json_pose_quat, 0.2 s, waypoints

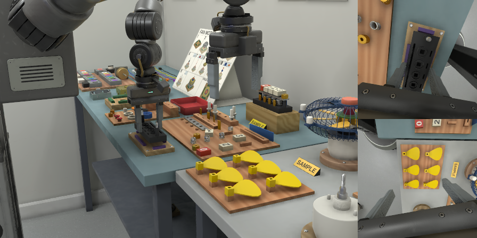R 450 -350 1074, 0 0 -100, 95 31 0, 110. L 333 -12 906, 0 0 -100, -100 -7 0, 50. Base. Camera 69 -1175 1274, 28 92 -28, 95 -30 -3
{"right": {"position": [0.450, -0.350, 1.074], "rotation": [0.001, -0.588, -0.809, -0.002], "gripper": 0.110}, "left": {"position": [0.333, -0.012, 0.906], "rotation": [0.000, -0.733, 0.681, 0.002], "gripper": 0.050}, "base": [0.000, 0.000, 0.000]}

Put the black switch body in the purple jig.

{"left": {"rotation": [0.001, -0.733, 0.680, 0.002], "gripper": 0.040}}
